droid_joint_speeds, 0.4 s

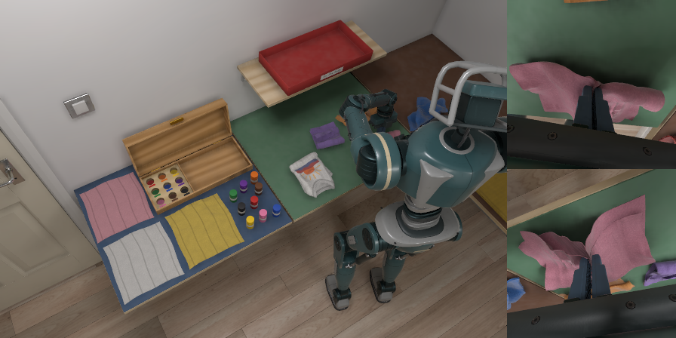R joints 26 34 -73 118 11 -79 63, 359 -73 64, 45 12 -89, -24 97 1, 4. L joints 74 -5 -113 53 103 -68 -112, 444 -54 59, -22 -5 -97, 22 -98 0, 2. Torso joints 463. Base. Camera -598 735 1570, 53 -10 -84, -17 -99 2

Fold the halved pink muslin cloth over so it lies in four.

[0.07, 0.01, 0.08, 0.21, 0.12, -0.23, -0.03, 0.94, 0.15, 0.09, 0.08, 0.22, 0.01, -0.10, 0.12, 0.95, 0.000, 0.000, 0.000, 0.000]
